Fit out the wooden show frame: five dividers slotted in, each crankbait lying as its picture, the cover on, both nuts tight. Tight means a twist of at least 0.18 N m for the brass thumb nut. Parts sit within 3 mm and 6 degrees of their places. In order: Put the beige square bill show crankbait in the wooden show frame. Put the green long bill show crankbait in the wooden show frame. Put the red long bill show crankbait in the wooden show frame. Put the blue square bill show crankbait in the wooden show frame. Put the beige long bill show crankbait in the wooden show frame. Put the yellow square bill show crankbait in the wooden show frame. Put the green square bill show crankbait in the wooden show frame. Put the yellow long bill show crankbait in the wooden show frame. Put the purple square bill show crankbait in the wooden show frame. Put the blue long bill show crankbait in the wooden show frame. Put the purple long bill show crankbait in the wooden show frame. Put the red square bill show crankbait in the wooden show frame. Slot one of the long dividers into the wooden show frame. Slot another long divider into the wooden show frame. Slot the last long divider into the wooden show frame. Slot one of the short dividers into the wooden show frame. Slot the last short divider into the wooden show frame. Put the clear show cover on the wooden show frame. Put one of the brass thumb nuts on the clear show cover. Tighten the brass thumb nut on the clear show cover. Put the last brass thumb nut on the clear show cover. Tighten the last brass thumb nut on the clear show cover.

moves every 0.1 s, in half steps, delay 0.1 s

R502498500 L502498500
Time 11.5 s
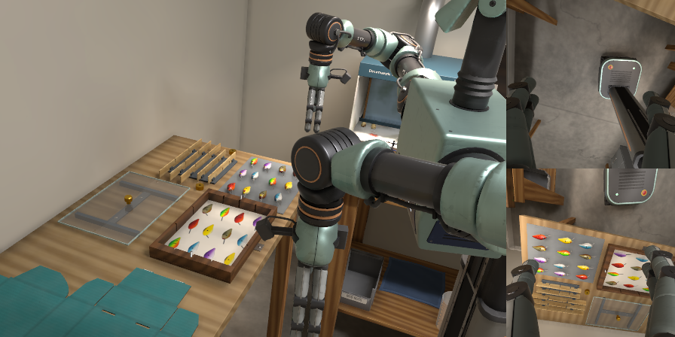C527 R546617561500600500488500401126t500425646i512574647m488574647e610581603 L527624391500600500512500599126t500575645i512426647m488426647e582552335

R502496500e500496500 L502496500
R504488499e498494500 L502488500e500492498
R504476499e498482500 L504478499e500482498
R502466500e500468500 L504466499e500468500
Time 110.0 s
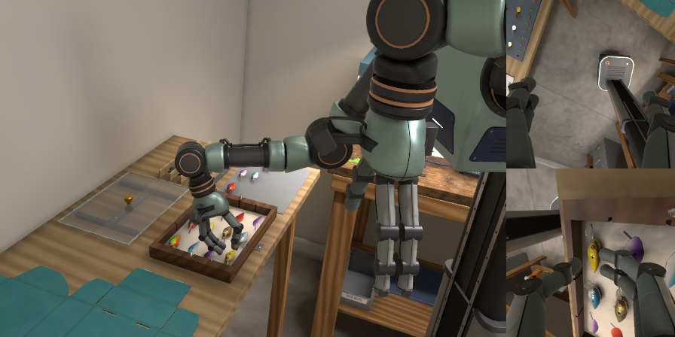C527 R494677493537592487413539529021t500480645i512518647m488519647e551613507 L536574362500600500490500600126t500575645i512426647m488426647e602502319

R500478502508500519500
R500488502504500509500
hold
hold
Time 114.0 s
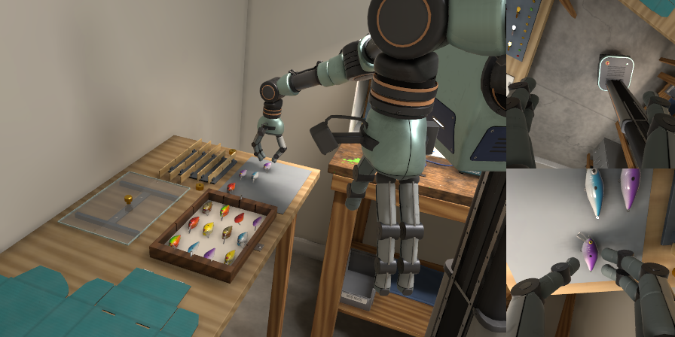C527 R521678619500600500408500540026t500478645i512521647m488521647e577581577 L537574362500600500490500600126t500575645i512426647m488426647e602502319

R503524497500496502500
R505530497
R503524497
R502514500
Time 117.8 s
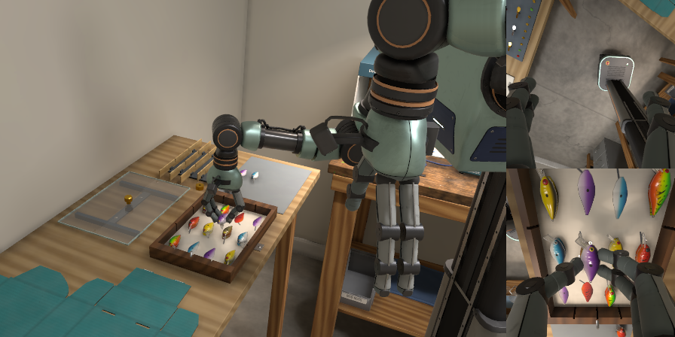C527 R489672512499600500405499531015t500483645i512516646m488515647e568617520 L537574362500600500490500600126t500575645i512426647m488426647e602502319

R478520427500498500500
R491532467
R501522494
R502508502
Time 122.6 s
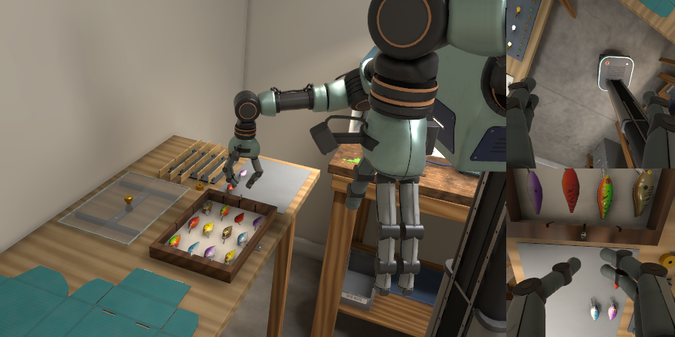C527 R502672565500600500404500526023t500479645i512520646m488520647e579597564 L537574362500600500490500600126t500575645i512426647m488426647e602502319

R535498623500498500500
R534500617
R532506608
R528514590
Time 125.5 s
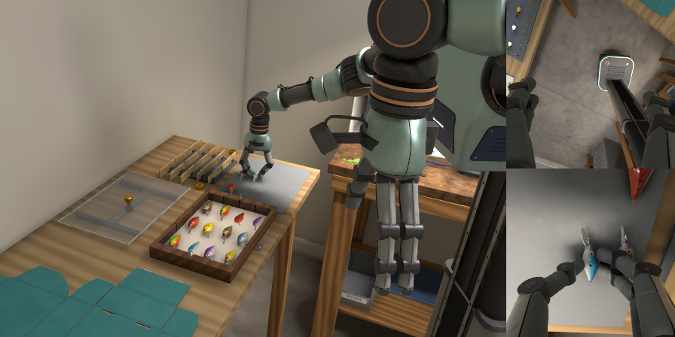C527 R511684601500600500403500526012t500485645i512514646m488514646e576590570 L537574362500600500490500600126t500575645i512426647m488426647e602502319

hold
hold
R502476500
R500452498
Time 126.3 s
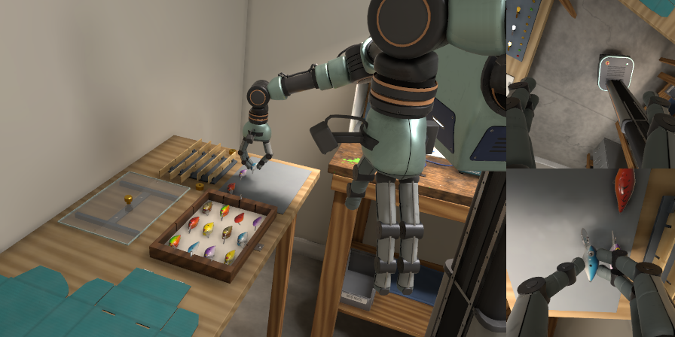C527 R509673596500600500404499526012t500485645i512514646m488514646e579582576 L537574362500600500490500600126t500575645i512426647m488426647e602502319

R452496377
R450498376
R450500376500502500500
R452498375
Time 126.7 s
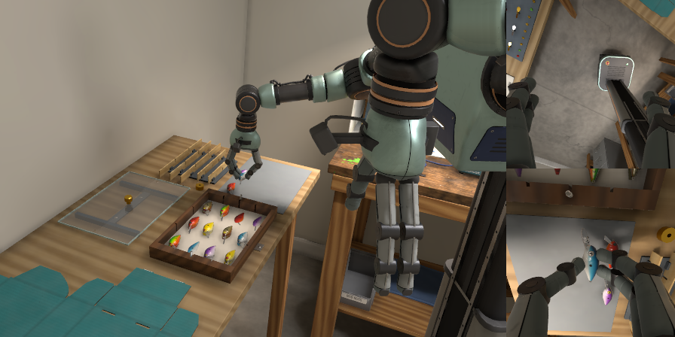C527 R500671571500600500404500527012t500485645i512514646m488514646e577593567 L537574362500600500490500600126t500575645i512426647m488426647e602502319

R454498377
R452498373498502500500
R450498376
R450500378
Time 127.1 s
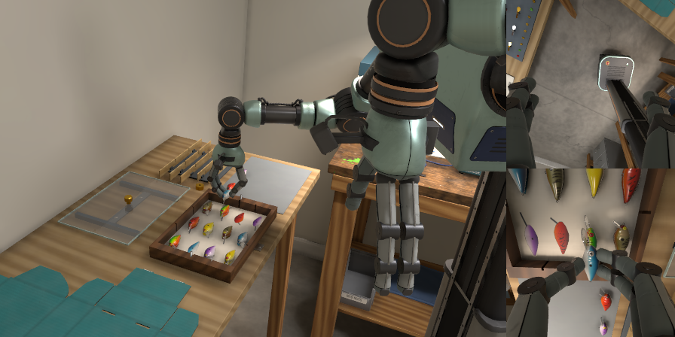C527 R489671543500600500404500528012t500485645i512514646m488514646e569608547 L537574362500600500490500600126t500575645i512426647m488426647e602502319

R452500377
R453498379
R454500383500502500500
R461508398
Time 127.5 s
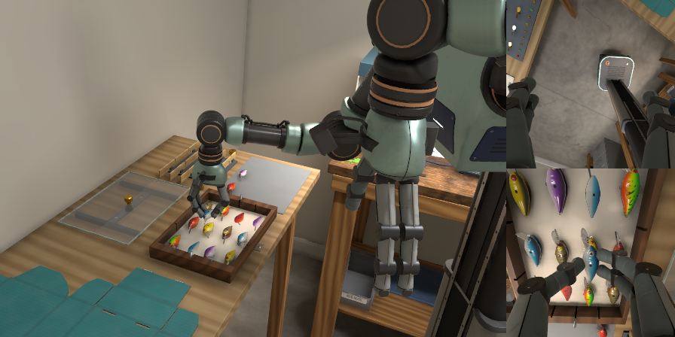C527 R479672517500600500404500529012t500485645i512514646m488514646e559614522 L537574362500600500490500600126t500575645i512426647m488426647e602502319

R476522436
R490530472
R501522496
R502506502
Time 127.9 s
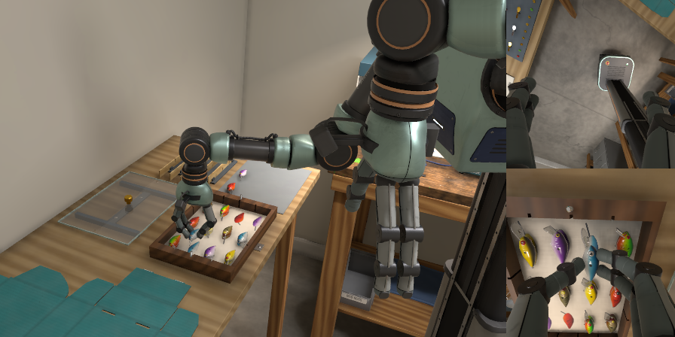C527 R473676501500600500404500530012t500485645i512514646m488514646e552613508 L536574362500600500490500600126t500575645i512426647m488426647e602502319

hold
hold
R500518502
R500536502
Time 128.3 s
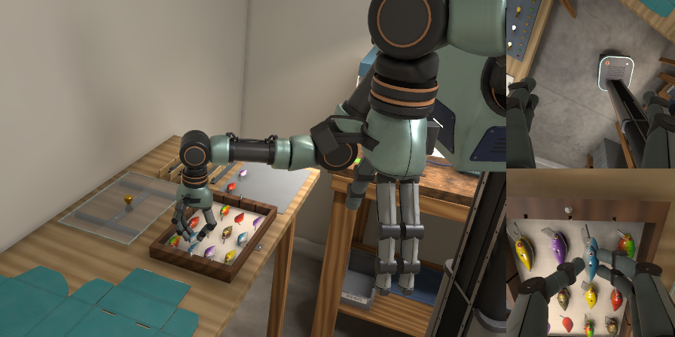C527 R473677501500600500404500530012t500485645i512514646m488514646e552613508 L537574362500600500490500600126t500575645i512426647m488426647e602502319

R501532504
R501516504t500509497i500493498m500492498
R502506502t500503499i500498499m500497499
Rt500499500i500501500m500501500
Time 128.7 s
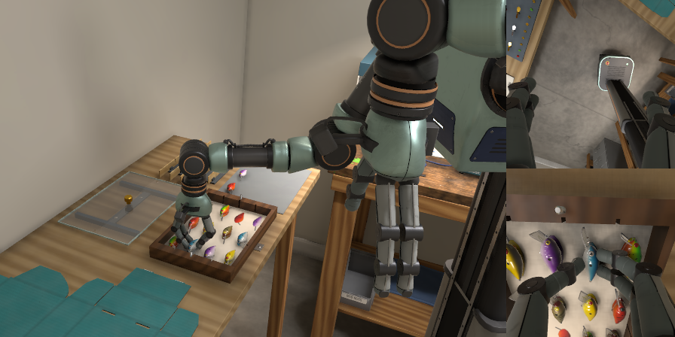C527 R473683501500600500404500530012t500485645i512514646m488514646e551613508 L536574362500600500490500600126t500575645i512426647m488426647e602502319

Rt500498500i500502500m500502500
R502500502t500497500i500503500m500503500
hold
hold
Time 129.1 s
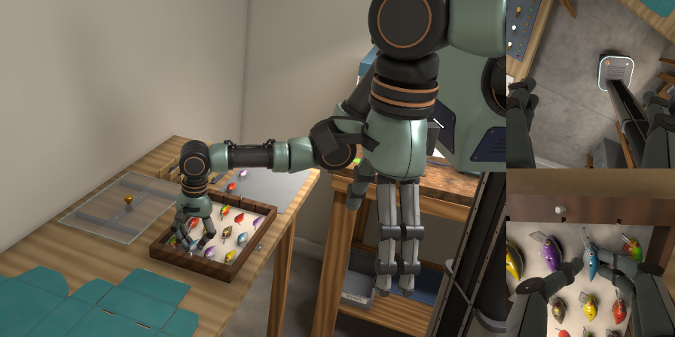C527 R473683501500600500404500530017t500482645i512516646m488516647e552613508 L537574362500600500490500600126t500575645i512426647m488426647e602502319

Rm500502500
R502496502i500501500
R502482502t500499500
R502466502
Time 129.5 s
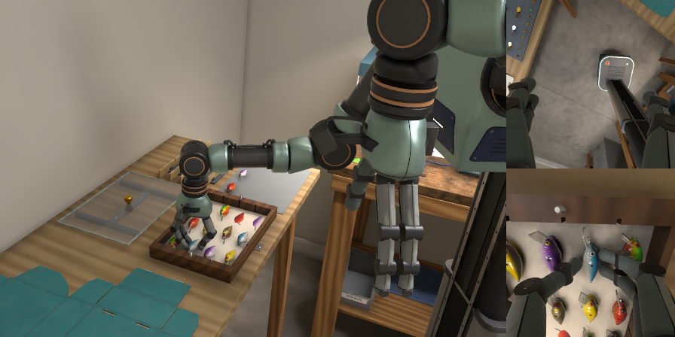C527 R473683501500600500404500530020t500481645i512518646m488518647e552613508 L537574362500600500490500600126t500575645i512426647m488426647e602502319

R502456502
R502454502
R500470502
hold
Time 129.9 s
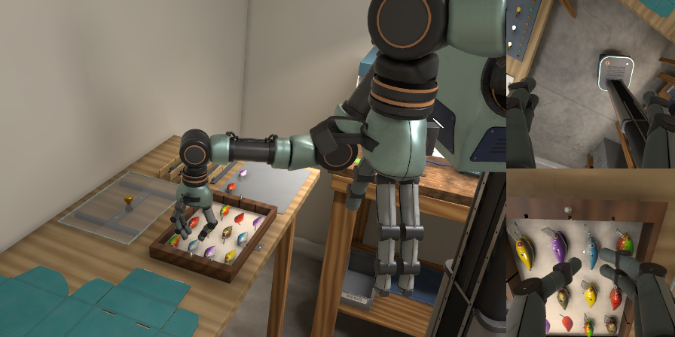C527 R473675501500600500404500530021t500480645i512519646m488519647e553613508 L537574362500600500490500600126t500575645i512426647m488426647e602502319

hold
hold
R506488517t500499500i500501500m500501500
R514480538
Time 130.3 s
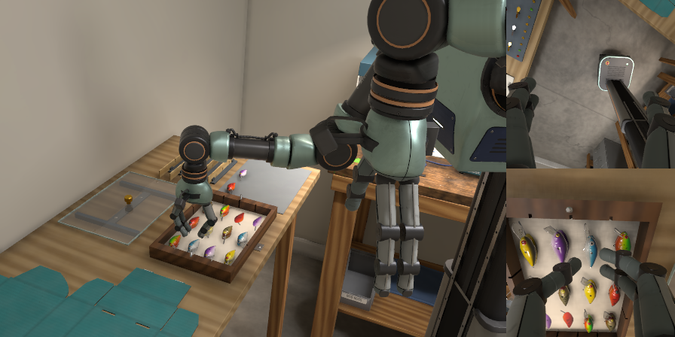C527 R473674501500600500404500530021t500480645i512519646m488519647e552613508 L537574362500600500490500600126t500575645i512426647m488426647e602502319

R525486576
R534496609i500501500
R541498630
R542500636
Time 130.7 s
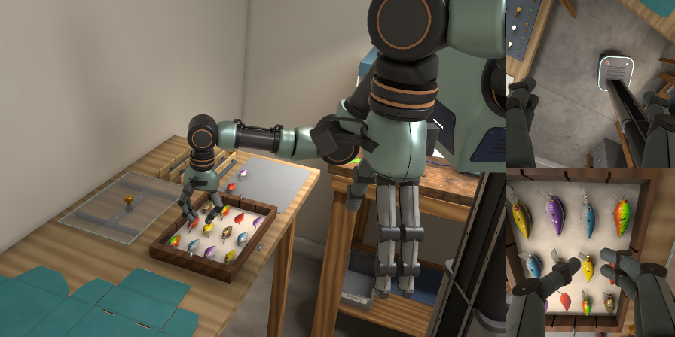C527 R477671516500600500404500530023t500479645i512520646m488520647e557614521 L537574362500600500490500600126t500575645i512426647m488426647e602502319

R540500635
R542498632
R542498634
R541498630
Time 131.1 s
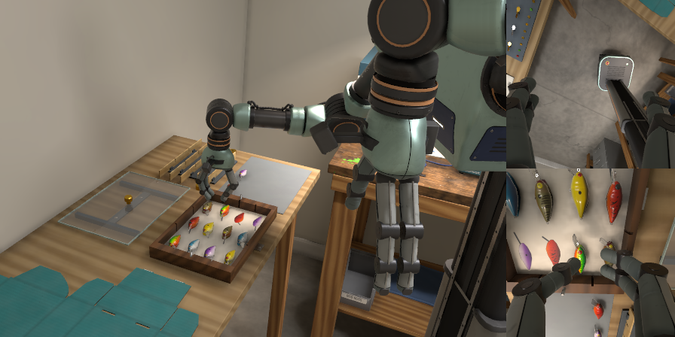C527 R485672545500600500404500530023t500479645i512520646m488520647e565608546 L537574362500600500490500600126t500575645i512426647m488426647e602502319

R542498632
R544498636
R544498636
R541500630
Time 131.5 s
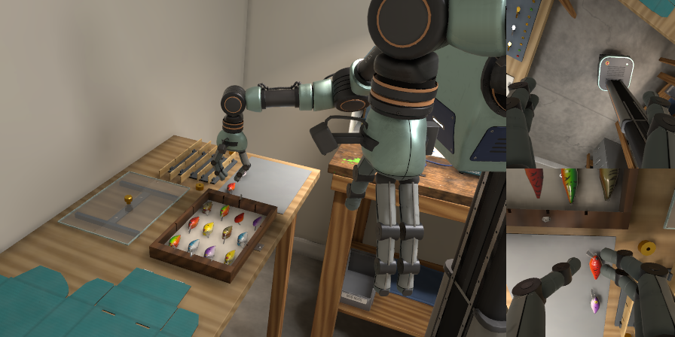C527 R493672574500600500404500529023t500479645i512520646m488520647e570596564 L537574362500600500490500600126t500575645i512426647m488426647e602502319

R537506619
R533512601
R521526565
R510534526
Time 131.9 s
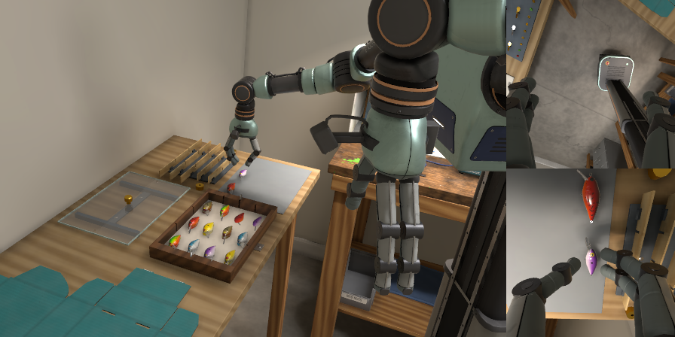C527 R500673601500600499404500530023t500479645i512520646m488520647e569588571 L537574362500600500490500600126t500575645i512426647m488426647e602502319

R505524505
R504508499
hold
R502498498502500500500
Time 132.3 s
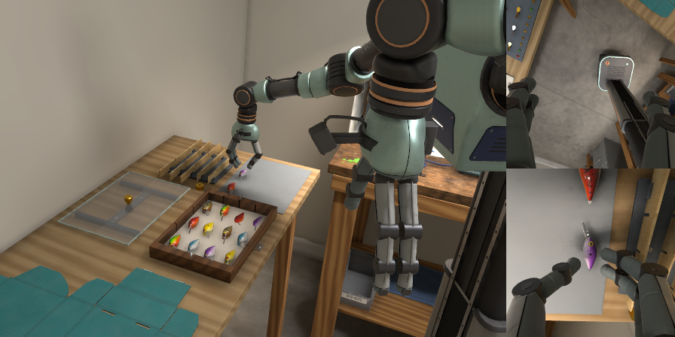C527 R501678604500600500404500529023t500479645i512520646m488520647e566589569 L536574362500600500490500600126t500575645i512426647m488426647e602502319

hold
hold
hold
hold
R502498498
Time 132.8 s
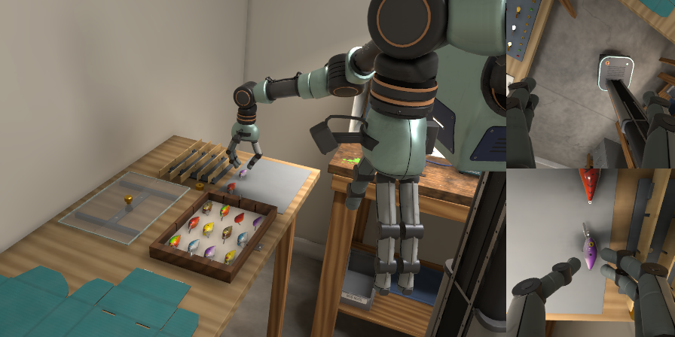C527 R501678604500600500404500529023t500479645i512520646m488520647e566590568 L537574362500600500490500600126t500575645i512426647m488426647e602502319

R503496497
R503496497
hold
hold
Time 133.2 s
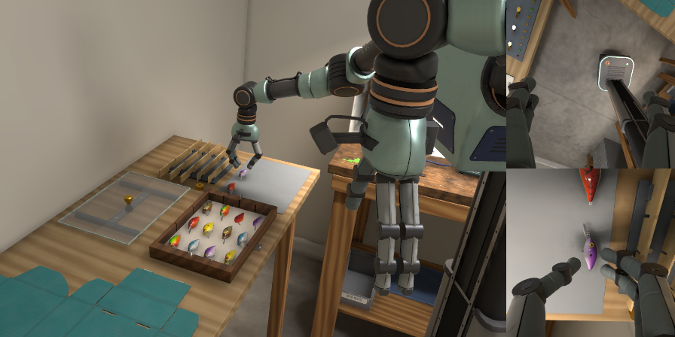C527 R501678604500600500404500529023t500479645i512520646m488520647e566590569 L537574362500600500490500600126t500575645i512426647m488426647e602502319

R502516498
R503532497498502500500
R502530498
R502520498
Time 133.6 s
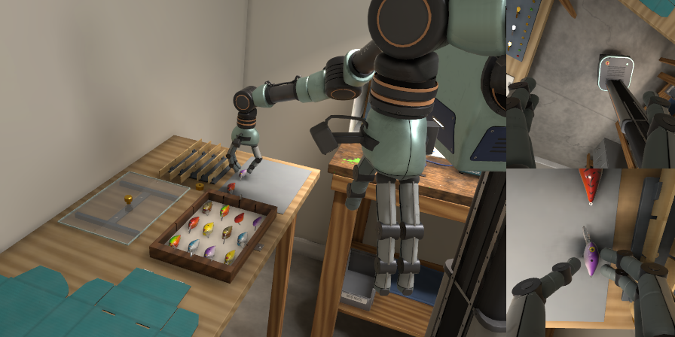C527 R501683603500600499405500530023t500479645i512520646m488520647e564591567 L537574362500600500490500600126t500575645i512426647m488426647e602502319

hold
hold
R504498499
Rt500504500i500496500m500495500
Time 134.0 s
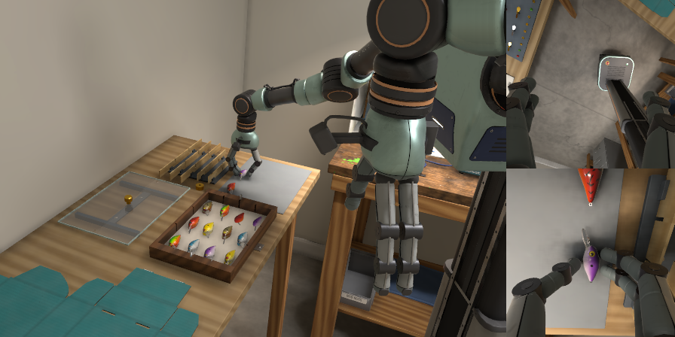C527 R501685603500600499405500530023t500479645i512520646m488520647e562592565 L537574362500600500490500600126t500575645i512426647m488426647e602502319

Rt500505500i500495500m500494500
hold
Rt500505500i500495500m500494500
Rt500499500i500495500m500499500
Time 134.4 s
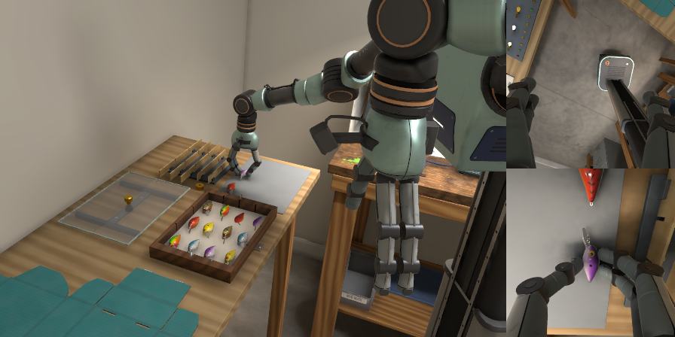C527 R501685603500600500405500530016t500483646i512516647m488515647e562592565 L537574362500600500490500600126t500575645i512426647m488426647e602502319

Rt500503499i500498500m500497499
Rt500508497i500495498m500494497
Rt500513495i500493497m500491496
Rt500510496i500495497m500493497
Rt500510496i500494497
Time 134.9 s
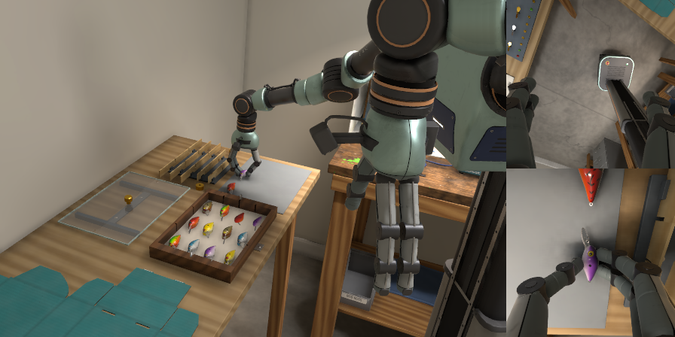C527 R501685603500600500405500530013t500484646i512514647m488514647e562592565 L537574362500600500490500600126t500575645i512426647m488426647e602502319

Ri500494498m500493498
hold
hold
R500474502
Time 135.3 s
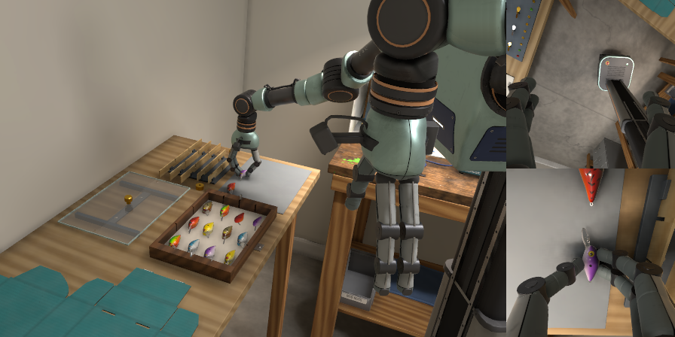C527 R501685603500600500405500530013t500484645i512515646m488514647e562592565 L537574362500600500490500600126t500575645i512426647m488426647e602502319

R502450498
R505436474
R510438443
R515460402i500493498m500491497
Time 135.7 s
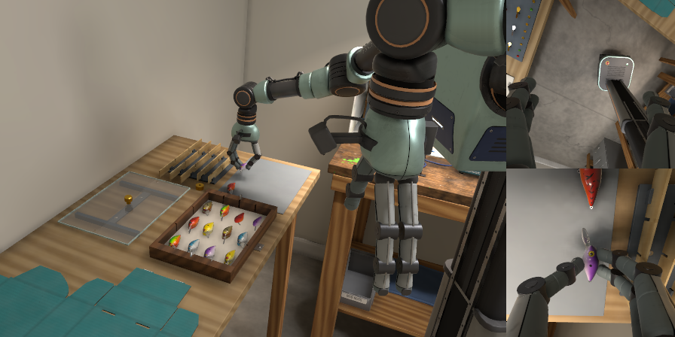C527 R501676601500600500405500530013t500484645i512515646m488514647e569589570 L536574362500600500490500600126t500575645i512426647m488426647e602502319

R517484371t500511496i500492497
R516496359t500512495i500491496m500490496
R515498355t500511496i500492497m500491497
R516500357t500512495i500491497m500490496
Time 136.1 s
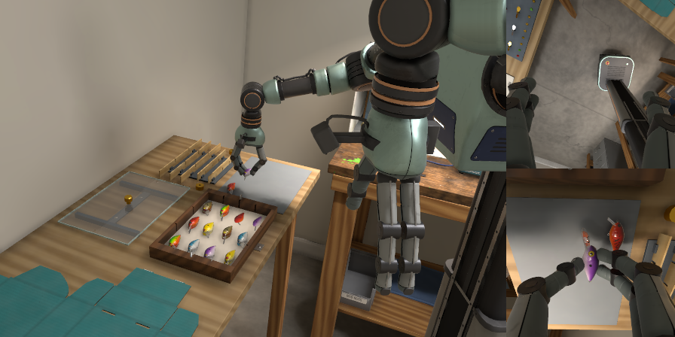C527 R505671577500600500405500530013t500484645i512514646m488514647e580587573 L537574362500600500490500600126t500575645i512426647m488426647e602502319

R516500361t500511496i500492498m500491497
R518502369t500509497i500494498m500492497
R516506380
R511520420
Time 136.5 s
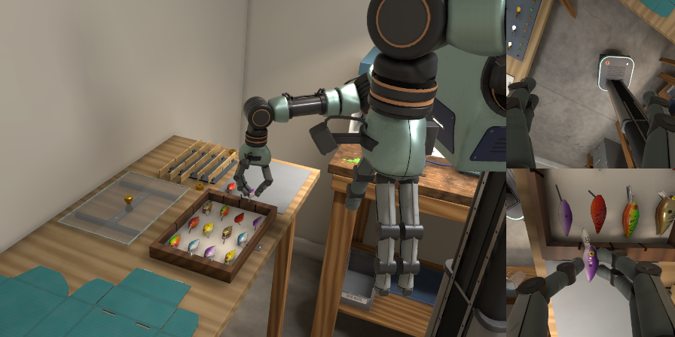C527 R509672547500600500405500530013t500484645i512515647m488514647e586600561 L537574362500600500490500600126t500575645i512426647m488426647e602502319

R504532464
R502526489
hold
hold
